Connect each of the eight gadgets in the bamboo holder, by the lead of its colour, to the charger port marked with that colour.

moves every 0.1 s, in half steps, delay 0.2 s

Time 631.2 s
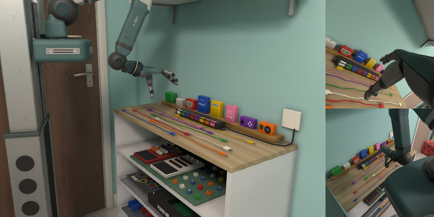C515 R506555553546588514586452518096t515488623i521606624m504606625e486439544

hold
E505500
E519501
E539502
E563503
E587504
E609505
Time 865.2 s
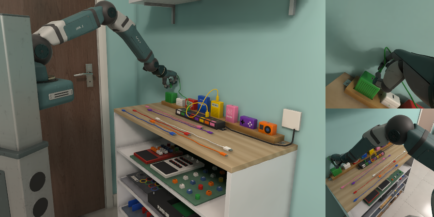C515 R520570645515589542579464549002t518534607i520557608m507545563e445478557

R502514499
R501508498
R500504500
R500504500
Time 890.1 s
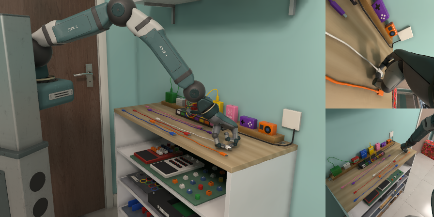C515 R560595477508595470597500525004t518533606i518560608m506544564e469479490

Rm500500501
hold
hold
R499456502
R497418512
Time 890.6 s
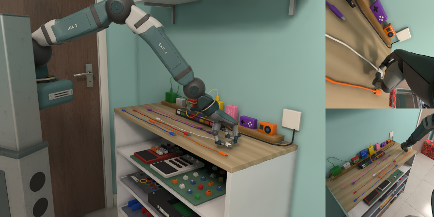C515 R560593477508595470597500525004t518533606i518560608m506544565e469478490

R487418540502496501500
R477444568504494501500
R474470586506492502500
R471486596506490502500i501496498
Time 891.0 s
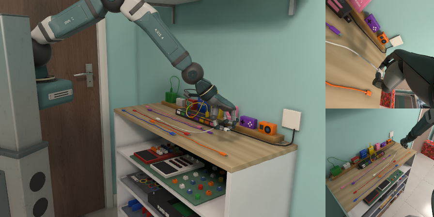C515 R558578485508595471596500528004t518533606i518560607m506544565e463466494

R474494601505490504500
R484496601505490504500
R501498602503488503500m500501499
R520500601504488501500
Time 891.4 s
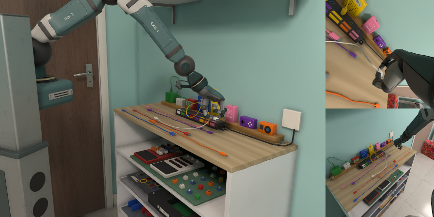C515 R553576506509597476594500535004t518533606i518560608m506544565e460462503

R541504592502488501500
R553510579502488501500
R549520562500492500500m500499501
R538528544500494500500i501495498m500499500
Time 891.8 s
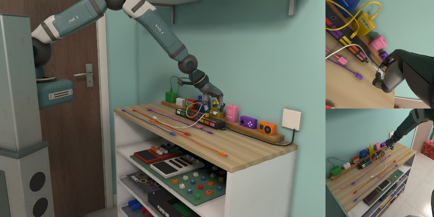C515 R560577525510597478590501543005t518533606i518560608m506545564e464468511

R520532526t500502499i501495497m500500499
R507534510t499500500i501496498
R501534502501500498500i500497498m500501500
R499532502m500500501
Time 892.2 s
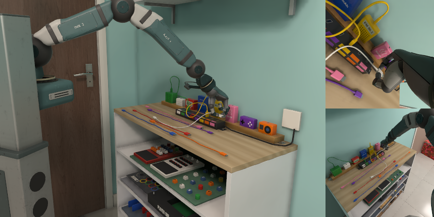C515 R566584531510597478589501546005t518533606i519560607m506545564e468477514

R499524502t500501500
R500518500
hold
R498502499t500502499i501496498
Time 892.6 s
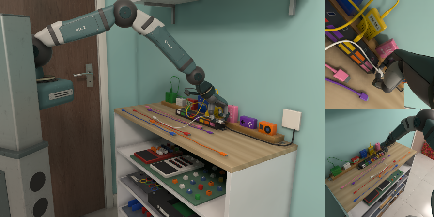C515 R566589531511597479589500546005t518532606i518560607m506545564e469481514

R498500499
hold
hold
R500504500
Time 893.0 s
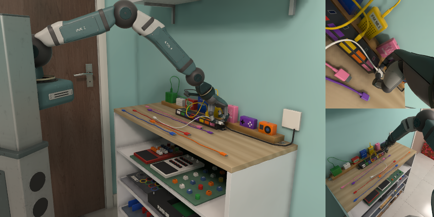C515 R565589531511597479589500546005t518532606i518560607m506545564e469481514

R500506500i500497499m500499501
R501508498t500501500m500499502
R501510498
R501512498m500500502
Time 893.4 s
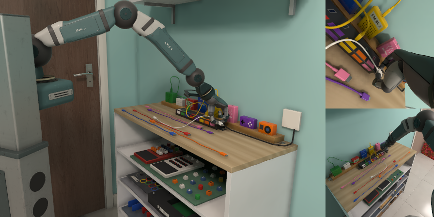C515 R566590531511597479589500546005t518532606i518560607m506544565e470481514

R501510498
R500508500
R499508502
hold
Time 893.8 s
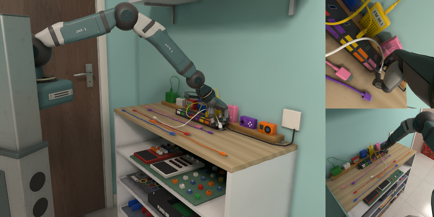C515 R566592530511597478589500546005t518532607i518560607m506544567e470483514

hold
hold
hold
Rt500502499
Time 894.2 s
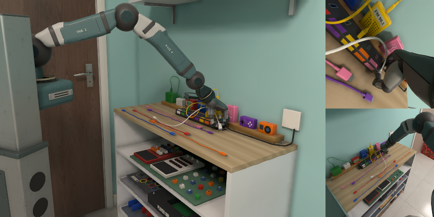C515 R566593531511597479589500546005t517532607i518560607m506544567e470483514

hold
Ri501496499m500500499
Rt501503498i501495498
Rt501504498m500500498
Rt501507497i501493496m500501498
R501498498m500501498
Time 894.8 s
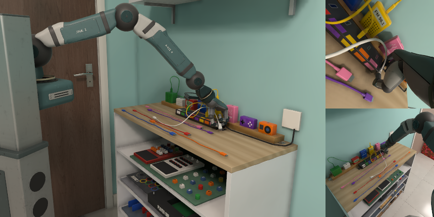C515 R566593531511597479589500546004t517532607i518559608m506544566e470483514

Ri501492496m500501498
R501496498t501506498i501493497
R501488496t501504499i501495498
R501478496t501503499i501496498
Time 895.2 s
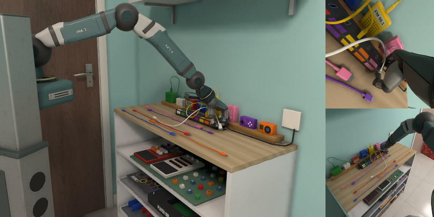C515 R566593531511597479589500546005t517532607i518559608m506545564e470483514

R501462498m500500501
R494450500
R469442493502504501500m500499501
R442440486504508499500
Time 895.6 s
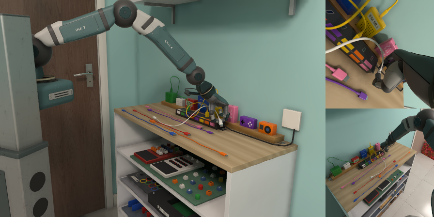C515 R565585530511597478589500546005t518532607i518559608m506545564e468478514

R417444483506510500500t500504498
R407452491508508502500i501495498
R406466517508504502500t500505497i501495497m500501499
R412478546508500502500t501506497i501494497
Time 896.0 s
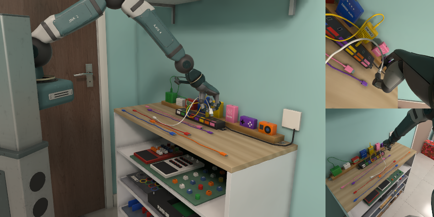C515 R550574528510598482591498541005t518532607i519559608m506544565e458460512

R422490572508494502500t501507497i501493497
R431496584508492502500i501492496m500500499
R435500592508490502500
R434500594508488502500
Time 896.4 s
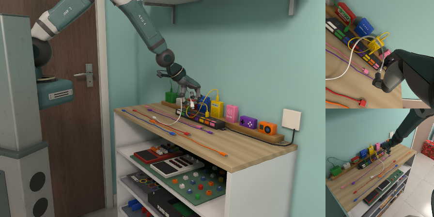C515 R533570541510599489590496543005t518532607i519559608m506545564e449451516

R434502594507488504500
R437502592507488504500
R445506593508488502500
R457510594508490502500
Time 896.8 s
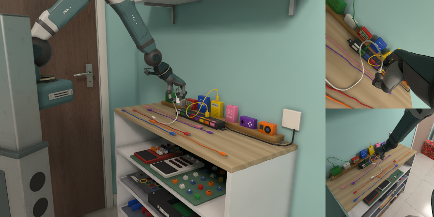C515 R519571560509599495586495551005t518532607i518559608m506545563e443449524

R482520588507494504500
R507528579507498504500
R527534566508500502500
R537534554506502502500
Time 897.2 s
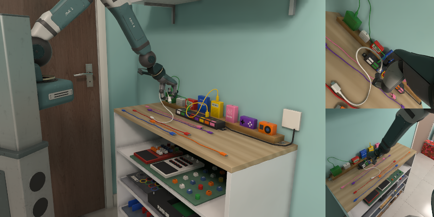C515 R515575578507600500584494555005t518532607i518559608m506545563e444453532

R541530545506504502500
R543522539504504501500
R543514531504504501500t500508496
R541508524504504501500t500507496i501494497
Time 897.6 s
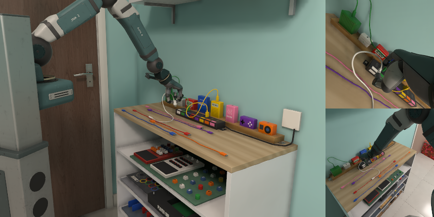C515 R523581589505600504585494553005t518532607i518559608m506545563e450463538

R540504521504504501500t500505497i501496498
R538502521504504499500t500504498
R523502513m500500501
Rm500500502
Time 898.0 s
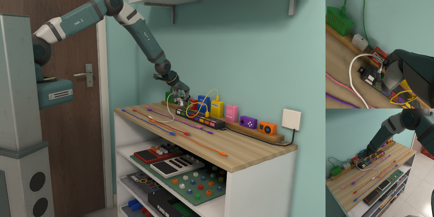C515 R532582594505600506586493550005t518532607i518559608m506545563e454470540

R502498499
hold
R500500500
hold
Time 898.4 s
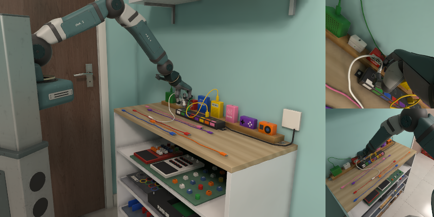C515 R533582594505600506587492550005t518532607i518559608m506545565e454470540

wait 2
R496508505499500502500
R495514511
R495514509
R499510504
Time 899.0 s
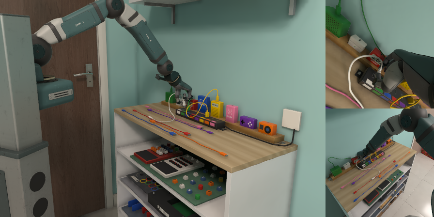C515 R533583595504600506587493550005t518532607i518559608m506545565e455471541

R500508500
R500508500
hold
R501504498
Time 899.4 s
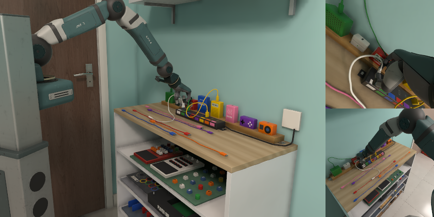C515 R532586596504600507586493550005t518532607i518559608m506545565e455473541

R504504495t500505498
R504506493i501494498m500500499
R504506493t500506497
R504504493t500507497i501493497m500500498
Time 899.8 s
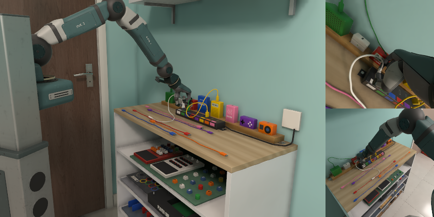C515 R533586595504600506586493550005t518533607i519559608m506545565e455473541

R504504495t500508497
R504504495i501492496
hold
hold
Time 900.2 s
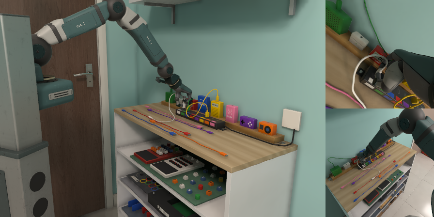C515 R533586594504600506587493549005t518533606i519559608m506545563e456473541

hold
R501502498500500500500
hold
hold
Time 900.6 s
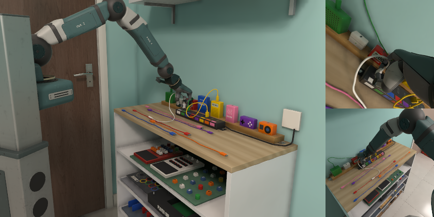C515 R534586594505600506587493549005t518533607i518559608m506545563e456473541

R502504499t501515492i502486492m500500501
R502506499t503523486i505479486
R501508498t503527482i503476482
R500510500i498477483
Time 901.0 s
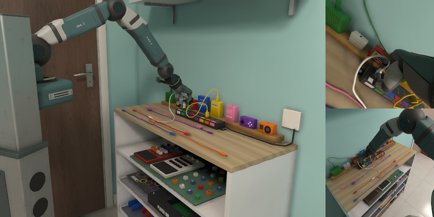C515 R534586594505600506587493549004t518533606i525558608m506545563e456473541

R502512501i503475481m500500499
R502514499t504527481
R502512499t505528481
R502516501
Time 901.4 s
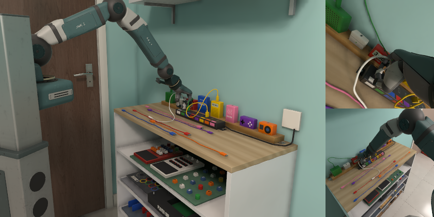C515 R534587594505600506587493549004t517533607i519559609m506545563e456474541

R502518499
R502520499
R502522499
R502526499
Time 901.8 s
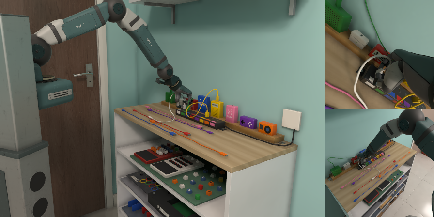C515 R534588594505600506587492549004t517533607i519559608m506545563e456474541

R502528499
R502530501
hold
R502530499
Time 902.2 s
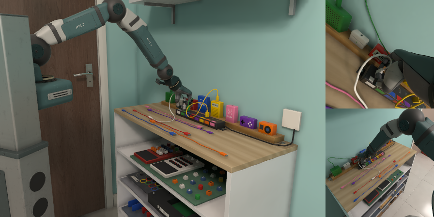C515 R534588594506600506587492549004t517533606i519560608m506545563e456475541

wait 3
R502522501
R502514501
R500508500
R500500500
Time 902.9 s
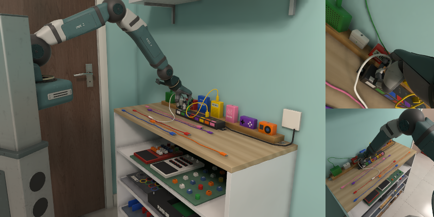C515 R534588594505600506587492550004t517533606i519560608m506545563e456474541

hold
hold
hold
Rt504525483i505476482m500500501
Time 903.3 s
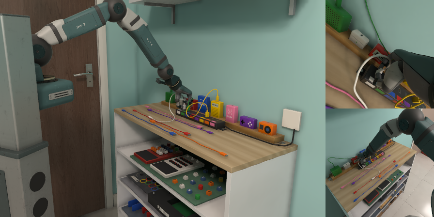C515 R534588594505600506587493549004t517533607i519559609m506545563e456474541

Rt502515491i502486490m500499505
R499500498t501502498i500499497m500499509
Rt500497500i498504499m500501508
Rt500496500i496505499m500500507
Rt500496501i497504500m500500506
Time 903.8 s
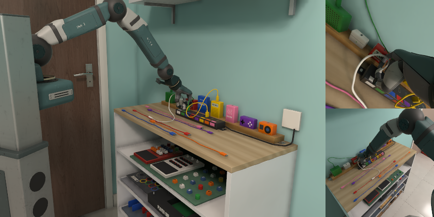C515 R533588594504600506587493549004t518533606i520561608m506544570e456474541

Rt500498500i498503500m500499505
Ri499501500
Rt500501500
Ri500499500
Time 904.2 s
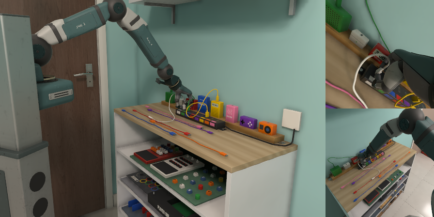C515 R533588594505600506587493549010t518530607i517565608m506543576e456473541

R499496502
R499488502i500499500m499500500
R500480500m499500499
R501474498
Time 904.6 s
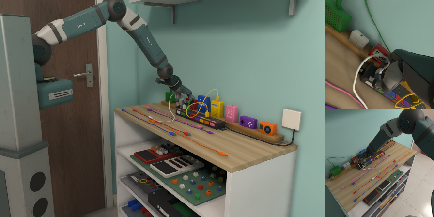C515 R533586594505600506587493549009t518530607i518564608m506543577e456473541

R502470494m500500498
R503466490498500499500
R501460488
R496458484
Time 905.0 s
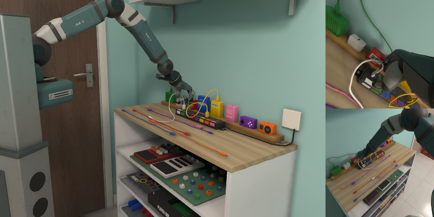C515 R534580593505600506587493549008t518531607i518564608m506543575e454468539

R489456480
R480456476
R481466480
R490484491499500502500
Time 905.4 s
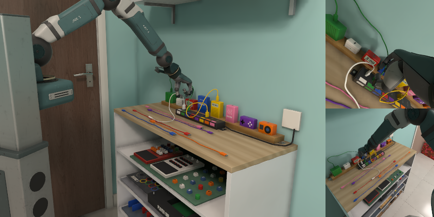C515 R531571589505600505587493549008t518531607i518564608m506543574e450461535

hold
R500500500500500500500
R500500500
hold
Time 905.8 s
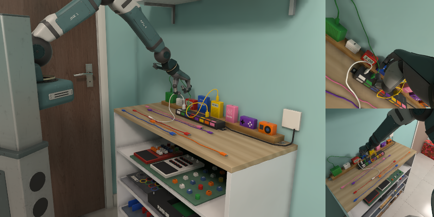C515 R530569587505600505587493549008t518531607i518564608m506543574e448458534

hold
R492478498492492500500
R483458495485484500500
R475462493479478500500
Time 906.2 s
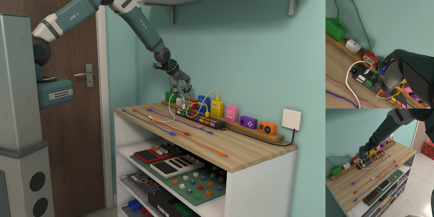C515 R530567587505600503586494551008t518531607i518564608m506543574e447457534

R472482490477474502500
R472492490476470504500
R471496492477470502500
R471496492479470502500
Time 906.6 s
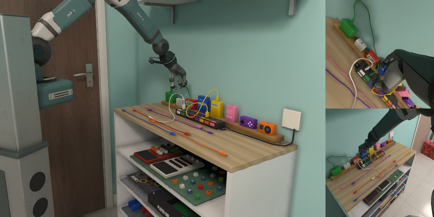C515 R524562585505599488575504567008t518531607i518564608m506543574e443453533

R471498492479470502500
R473498492478470504500
R473496492478470504500
R471496492481468503500
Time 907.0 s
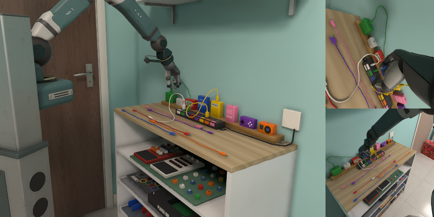C515 R518561582508596473558517580008t518531607i518564608m506543574e441451533

R471498492481468503500
R471500492482468503500
R473500492482468505500
R474498491482468505500
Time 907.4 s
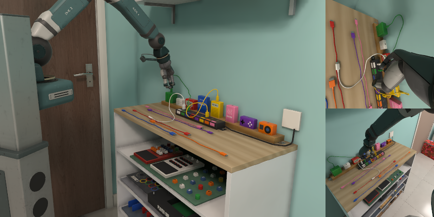C515 R512560580514592462537530588008t518531607i518564608m506543574e439450533

R474498491484468506500
R475498493484468506500
R474500495484468506500
R476500495486466506500
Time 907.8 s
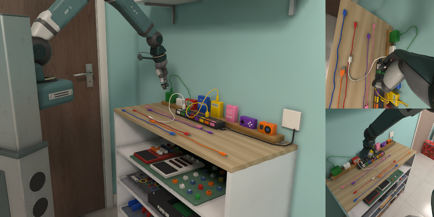C515 R507560578521587455514543589008t518531607i518564608m506543574e437449534

R477502494486466506500
R479502494486466506500
R480500497485468508500
R480500497487468509500
